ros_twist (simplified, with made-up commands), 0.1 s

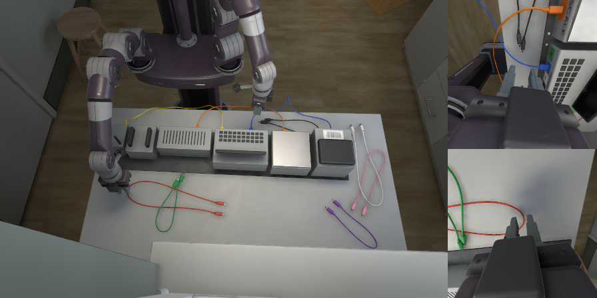R 612 -183 51, 13 1 -99, 3 -100 0, 20. L 281 314 116, 0 0 -100, 98 -18 0, 30. Base. Camera 918 227 1139, -41 -4 -91, -4 100 -2

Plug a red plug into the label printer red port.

right_twist: {linear: {x: 0.011, y: -0.003, z: -0.084}, angular: {x: 0.00, y: 0.00, z: 0.00}}
right_gripper: {position: 0.020}
left_twist: {linear: {x: 0.000, y: 0.000, z: 0.000}, angular: {x: 0.00, y: 0.00, z: 0.00}}
left_gripper: {position: 0.030}
cmd_vel: {linear: {x: 0.000, y: 0.000}, angular: {z: 0.00}}
